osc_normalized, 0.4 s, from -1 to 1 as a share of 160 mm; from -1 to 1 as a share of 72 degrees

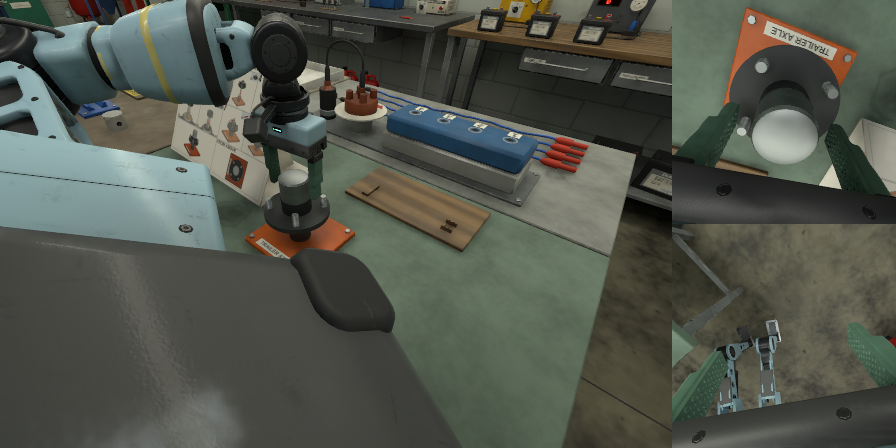R 444 -297 315, 0 0 -100, 0 -100 0, 110. L 270 512 137, 0 0 -100, -55 84 0, 80. Base. Head 67 42. Camera 166 77 437, 29 69 -67, 92 -39 0

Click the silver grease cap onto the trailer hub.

[0.000, 0.000, 0.000, 0.000, 0.000, 0.000, -1.00, -0.045, -0.056, 0.228, 0.000, 0.000, 0.000, -0.46, 0.000, 0.000, 0.000, 0.000, 0.000]
